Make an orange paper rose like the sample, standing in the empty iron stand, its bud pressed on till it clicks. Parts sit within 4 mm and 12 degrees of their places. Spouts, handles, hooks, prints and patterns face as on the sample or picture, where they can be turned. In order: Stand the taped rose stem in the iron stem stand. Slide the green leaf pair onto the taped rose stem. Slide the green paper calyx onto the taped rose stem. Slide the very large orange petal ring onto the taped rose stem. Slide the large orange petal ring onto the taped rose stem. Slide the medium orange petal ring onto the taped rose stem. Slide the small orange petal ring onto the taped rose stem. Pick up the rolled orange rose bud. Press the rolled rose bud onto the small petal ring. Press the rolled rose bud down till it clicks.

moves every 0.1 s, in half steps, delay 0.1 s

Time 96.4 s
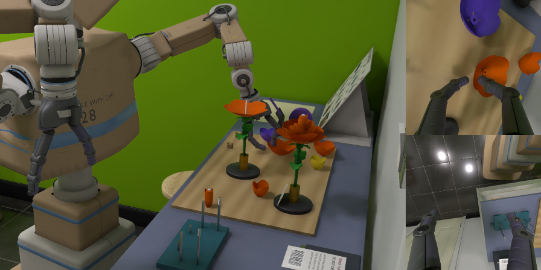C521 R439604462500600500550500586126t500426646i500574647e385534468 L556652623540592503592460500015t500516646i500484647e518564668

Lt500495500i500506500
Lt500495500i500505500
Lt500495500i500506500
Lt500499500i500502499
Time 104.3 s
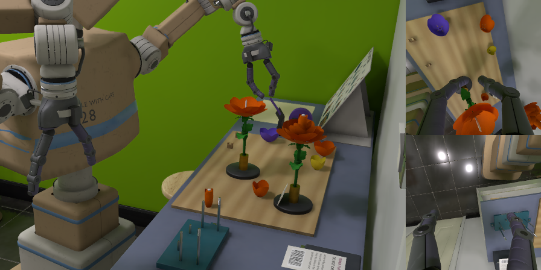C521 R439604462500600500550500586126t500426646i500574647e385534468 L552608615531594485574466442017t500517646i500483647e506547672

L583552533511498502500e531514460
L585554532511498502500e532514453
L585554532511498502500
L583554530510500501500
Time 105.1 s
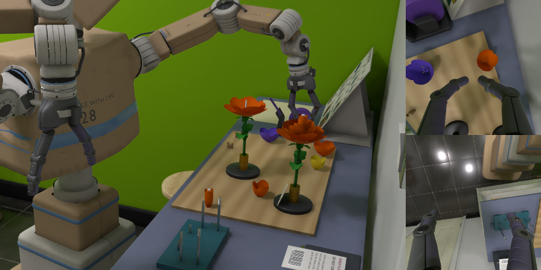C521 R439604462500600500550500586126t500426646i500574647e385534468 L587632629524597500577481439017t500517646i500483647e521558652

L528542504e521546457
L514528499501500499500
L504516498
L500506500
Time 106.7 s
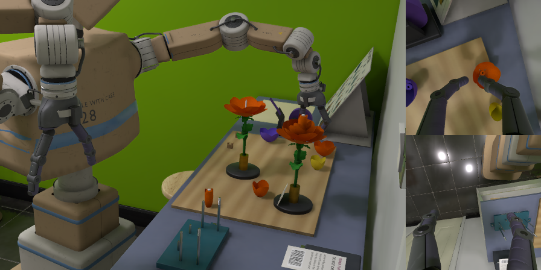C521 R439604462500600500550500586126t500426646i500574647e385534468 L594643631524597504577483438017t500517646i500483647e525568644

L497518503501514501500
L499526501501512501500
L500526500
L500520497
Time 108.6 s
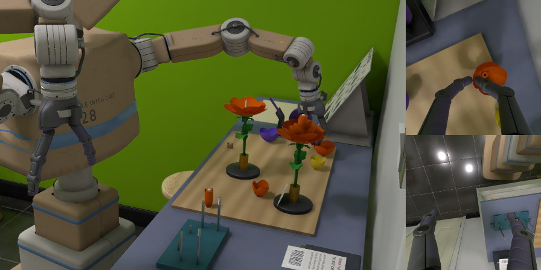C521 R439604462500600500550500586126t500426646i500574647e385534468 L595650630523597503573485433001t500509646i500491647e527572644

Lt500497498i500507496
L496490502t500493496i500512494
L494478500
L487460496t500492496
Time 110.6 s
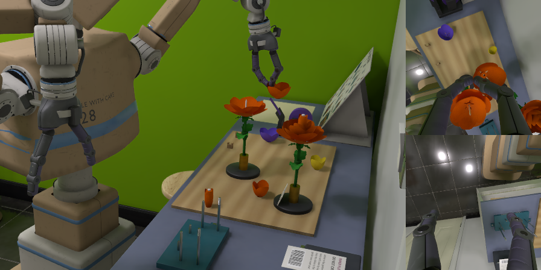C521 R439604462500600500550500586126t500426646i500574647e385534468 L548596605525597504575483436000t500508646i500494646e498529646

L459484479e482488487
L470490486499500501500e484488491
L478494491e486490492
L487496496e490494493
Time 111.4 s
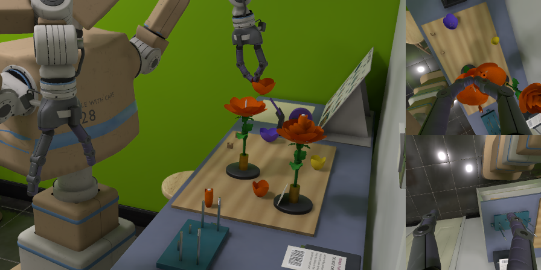C521 R439604462500600500550500586126t500426646i500574647e385534468 L538592599524597504576484437000t500508646i500494646e492525644

hold
L500498503
L502500504
hold
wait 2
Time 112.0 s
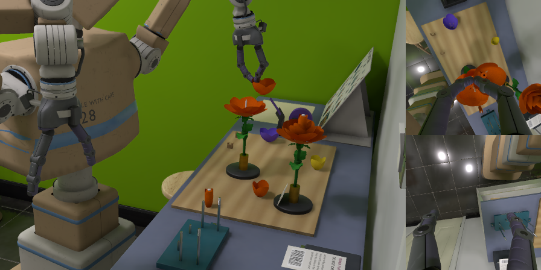C521 R439604462500600500550500586126t500426646i500574647e385534468 L539592599524597504576484437000t500508646i500494646e492525644

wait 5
L491498498
L481498494499498499500
L470498489
L463500485
L458502483499500499500
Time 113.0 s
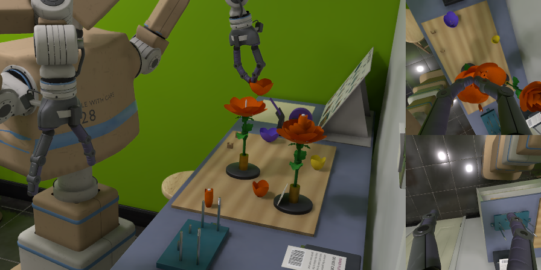C521 R439604462500600500550500586126t500426646i500574647e385534468 L535592598525597503576483437000t500508646i500494646e492525644

L458502483497500497500
L467500486
L477500490497498500500
L487506496
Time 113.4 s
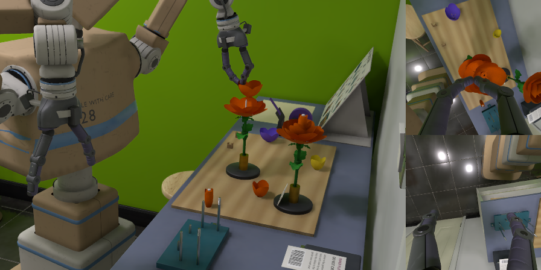C521 R439604462500600500550500586126t500426646i500574647e385534468 L528593594526596502576481438000t500508646i500494646e491524644

L494512500
L497516503
L497520503
L500526503
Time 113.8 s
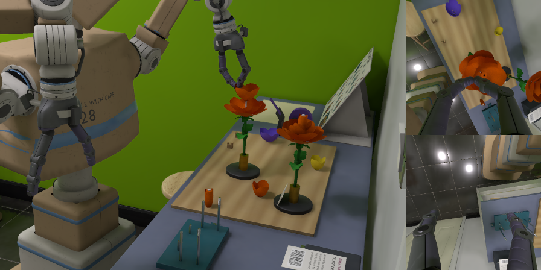C521 R439604462500600500550500586126t500426646i500574647e385534468 L526595593526597502576481438000t500508646i500494646e492525645

L500532503
L500526503
L500514503
L499504501
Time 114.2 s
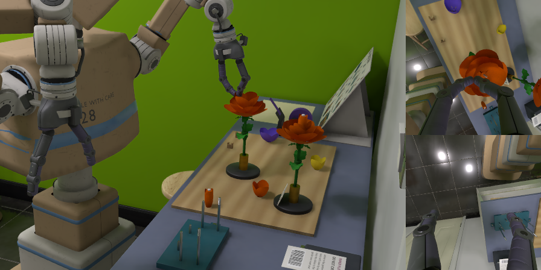C521 R439604462500600500550500586126t500426646i500574647e385534468 L526601593526597502576481438000t500508646i500494646e495527645

hold
hold
hold
Lt500496499i500505498
Lt500500499i500501500
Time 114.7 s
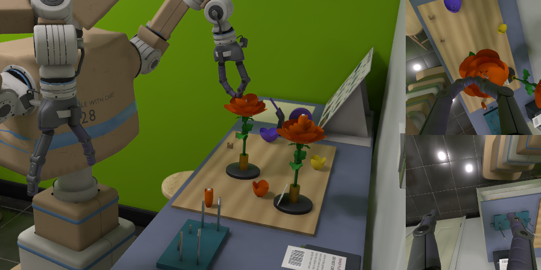C521 R439604462500600500550500586126t500426646i500574647e385534468 L527602593526597502576481438000t500508646i500494646e496527645

Lt500502500i500498500
Lt500504500i500496500
Lt500508500i500490499
Lt500508500i500491500
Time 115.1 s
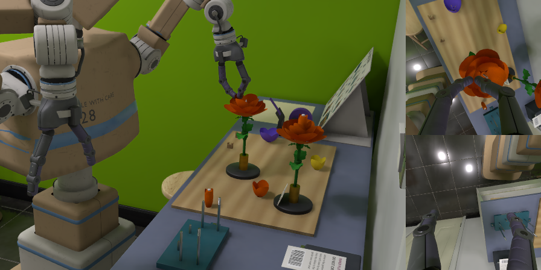C521 R439604462500600500550500586126t500426646i500574647e385534468 L527602593526597502576481438002t500510646i500492647e496527645

Lt500504500i500494500
hold
L499496501
hold
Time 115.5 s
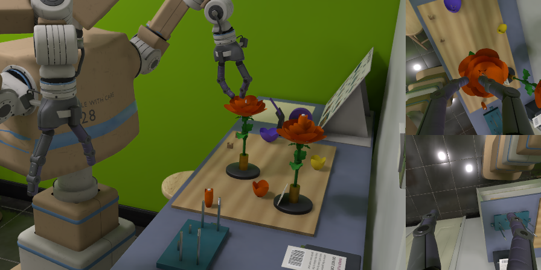C521 R439604462500600500550500586126t500426646i500574647e385534468 L527602593526597502576481438017t500517646i500484646e496527645

L497492503
L496486504
L495478506
L495468506
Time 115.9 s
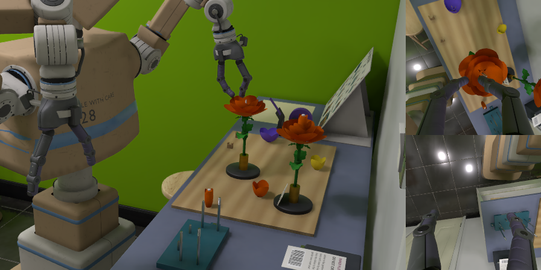C521 R439604462500600500550500586126t500426646i500574647e385534468 L526601593526597502576481438017t500517646i500484646e495527645

L493462507
L493458507e473484497
L491462498500504500500
L491472478503512500500
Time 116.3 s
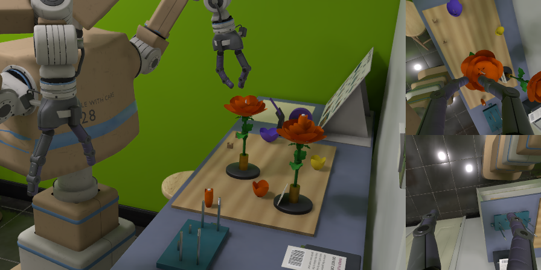C521 R439604462500600500550500586126t500426646i500574647e385534468 L525594594526597502576481438017t500517646i500484646e491524646

L493486464506522503500
L495498458507530504500
L495506458507536504500
L496508461507538504500
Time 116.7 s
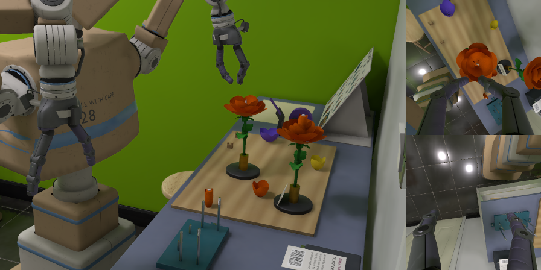C521 R439604462500600500550500586126t500426646i500574647e385534468 L524591588524597502567484428017t500517646i500484646e488522639

L496510463507538504500
L496512463507540504500
L497512465504540504500
L499512466504538504500
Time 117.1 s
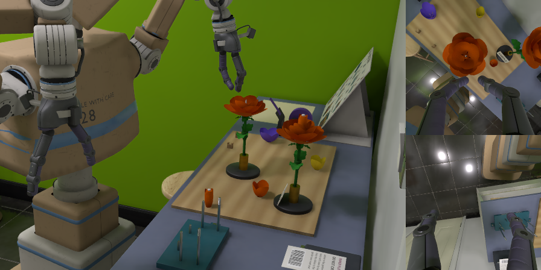C521 R439604462500600500550500586126t500426646i500574647e385534468 L523593579522598501545491411017t500517646i500484646e489523632

L499514469506538503500
L499516469506540503500e513514468
L499518469504540504500
L499518472504538504500
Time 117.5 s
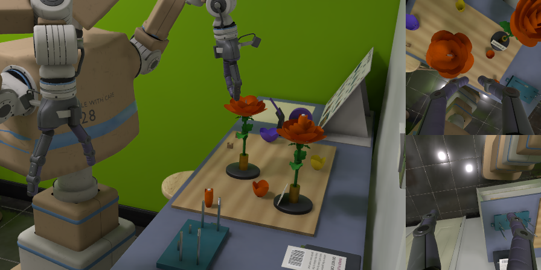C521 R439604462500600500550500586126t500426646i500574647e385534468 L523596571519598500519496402017t500517646i500484646e490525625

L502520474504538504500
L500520476503540503500e517516475
L501518482501532501500e520518481
L501508493500516500500
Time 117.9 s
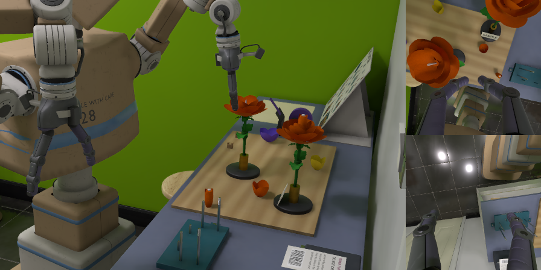C521 R439604462500600500550500586126t500426646i500574647e385534468 L523601565516599498491500400017t500517646i500484646e492527620

L500500500500504500500
hold
hold
L501510496501516501500
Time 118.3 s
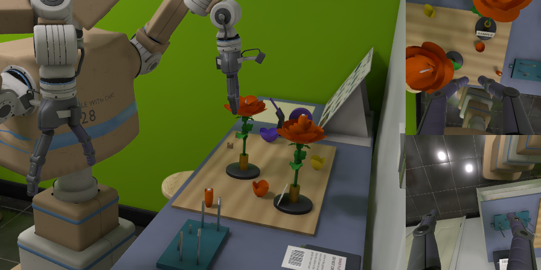C521 R439604462500600500550500586126t500426646i500574647e385534468 L524602564515599498483500401017t500517646i500484646e493529619

L505520486503532503500
L506526481503538503500
L506528481503540503500
L508528486503540503500
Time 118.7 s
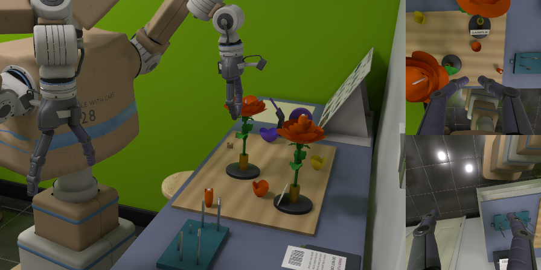C521 R439604462500600500550500586126t500426646i500574647e385534468 L525606561513599497466502406017t500517646i500484646e494530617

L509528487503540503500
L511530488501540501500e521522484
L512530490501540501500e523524486
L512530492501538501500
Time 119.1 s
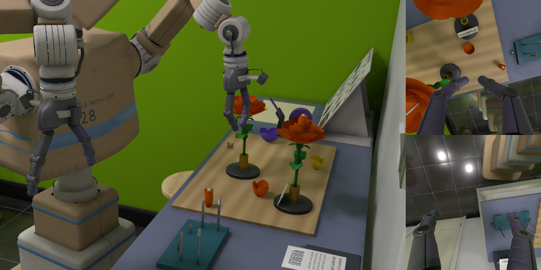C521 R439604462500600500550500586126t500426646i500574647e385534468 L527612557511599496441503419017t500517646i500484646e497534613

L514530494501540501500
L515532495501540501500e521526489
L515530495500540503500e524528489
L514532497500538503500
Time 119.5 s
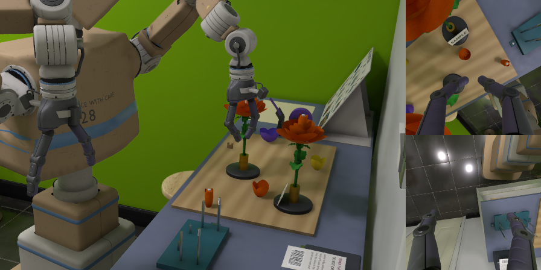C521 R439604462500600500550500586126t500426646i500574647e385534468 L530619555508600495420504440017t500517646i500484647e501538611

L515532498499540501500
L515534498500540500500
L515534498500540500500
L514536499499540501500
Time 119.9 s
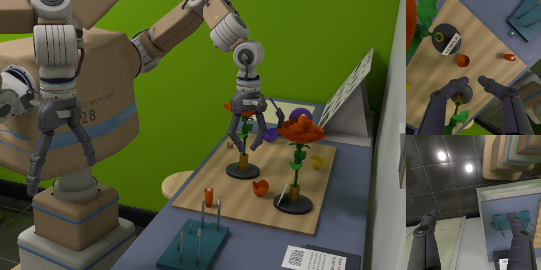C521 R439604462500600500550500586126t500426646i500574647e385534468 L533626554505600494407502464017t500517646i500484646e504542610

L516538501499540501500
L516538501499538501500
L513540501499538501500
L509536502497530500500
